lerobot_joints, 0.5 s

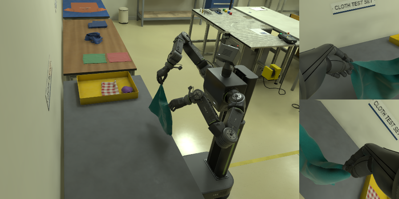R joints 145 41 -120 117 97 -60 61, 474 -107 374, 1 1 -100, 97 22 1, 0, tips 12 41 102, 18 38 104, 4 43 106, -11 39 102, -23 40 92. L joints 68 52 -50 136 52 -81 91, 473 95 316, 21 -51 -83, -98 -13 -16, 0, tips 13 -45 103, 20 -49 107, 4 -36 103, -11 -38 103, -23 -40 92. Torso joints 714. Base. Camera 1027 1279 1236, -27 -78 -56, -96 28 6
{"right_j1.pos": 144.9, "right_j2.pos": 40.6, "right_j3.pos": -120.0, "right_j4.pos": 117.4, "right_j5.pos": 96.9, "right_j6.pos": -60.4, "right_j7.pos": 61.1, "right_grip.pos": 0, "right_thumb_x.pos": 12.3, "right_thumb_y.pos": 40.5, "right_thumb_z.pos": 101.8, "right_index_x.pos": 18.2, "right_index_y.pos": 38.3, "right_index_z.pos": 104.2, "right_middle_x.pos": 3.6, "right_middle_y.pos": 43.0, "right_middle_z.pos": 106.4, "right_ring_x.pos": -10.8, "right_ring_y.pos": 38.5, "right_ring_z.pos": 101.7, "right_little_x.pos": -23.5, "right_little_y.pos": 40.0, "right_little_z.pos": 92.1, "left_j1.pos": 68.1, "left_j2.pos": 51.6, "left_j3.pos": -49.8, "left_j4.pos": 136.1, "left_j5.pos": 51.9, "left_j6.pos": -81.0, "left_j7.pos": 90.7, "left_grip.pos": 0, "left_thumb_x.pos": 13.4, "left_thumb_y.pos": -45.2, "left_thumb_z.pos": 102.8, "left_index_x.pos": 19.7, "left_index_y.pos": -49.4, "left_index_z.pos": 107.4, "left_middle_x.pos": 3.9, "left_middle_y.pos": -35.9, "left_middle_z.pos": 103.2, "left_ring_x.pos": -11.0, "left_ring_y.pos": -38.1, "left_ring_z.pos": 102.6, "left_little_x.pos": -23.3, "left_little_y.pos": -39.8, "left_little_z.pos": 91.6, "t1.pos": 714.3, "forward.pos": 0.0, "left.pos": 0.0, "turn_left.pos": 0.0}

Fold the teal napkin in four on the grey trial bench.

{"right_j1.pos": 144.9, "right_j2.pos": 45.6, "right_j3.pos": -122.1, "right_j4.pos": 128.2, "right_j5.pos": 88.2, "right_j6.pos": -62.2, "right_j7.pos": 72.8, "right_grip.pos": 0, "right_thumb_x.pos": 18.0, "right_thumb_y.pos": 67.0, "right_thumb_z.pos": 83.5, "right_index_x.pos": 15.6, "right_index_y.pos": 21.8, "right_index_z.pos": 95.3, "right_middle_x.pos": 4.0, "right_middle_y.pos": 29.7, "right_middle_z.pos": 99.5, "right_ring_x.pos": -10.7, "right_ring_y.pos": 38.4, "right_ring_z.pos": 101.7, "right_little_x.pos": -23.5, "right_little_y.pos": 39.9, "right_little_z.pos": 92.1, "left_j1.pos": 84.3, "left_j2.pos": 59.3, "left_j3.pos": -56.0, "left_j4.pos": 130.1, "left_j5.pos": 78.5, "left_j6.pos": -81.3, "left_j7.pos": 78.5, "left_grip.pos": 1, "left_thumb_x.pos": 18.8, "left_thumb_y.pos": -75.9, "left_thumb_z.pos": 82.3, "left_index_x.pos": 15.5, "left_index_y.pos": -22.7, "left_index_z.pos": 95.0, "left_middle_x.pos": 4.1, "left_middle_y.pos": -29.1, "left_middle_z.pos": 99.0, "left_ring_x.pos": -11.0, "left_ring_y.pos": -38.0, "left_ring_z.pos": 102.6, "left_little_x.pos": -23.2, "left_little_y.pos": -39.7, "left_little_z.pos": 91.5, "t1.pos": 714.4, "forward.pos": 0.0, "left.pos": 0.1, "turn_left.pos": 0.0}
